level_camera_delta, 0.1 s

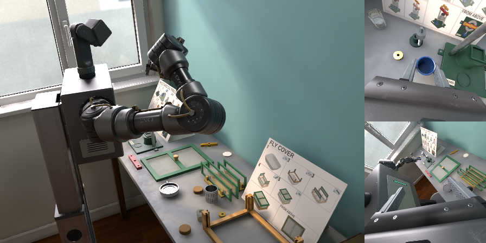R -98 386 1277, -23 61 76, 93 35 1, 110. L -413 934 2021, 60 71 38, 54 0 -84, 41. Base. Camera 1002, -3 41 91, 100 7 0

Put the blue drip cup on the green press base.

R500500500 L521500453500521500497 B500500500
